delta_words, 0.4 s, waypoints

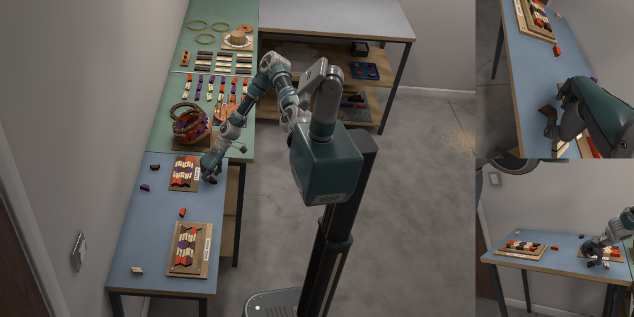R -35 1407 1428, -3 100 -1, -69 -2 -72, 19, tips 17 23 106, 17 71 108, 7 43 74, -10 40 66, -21 39 60. Base. Camera 1433, 4 67 74, 100 -5 0

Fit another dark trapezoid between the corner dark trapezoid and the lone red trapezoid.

R down 8 tipright 1 close 5t500504500i500496500m500500500r500500500l500500500 B500500500
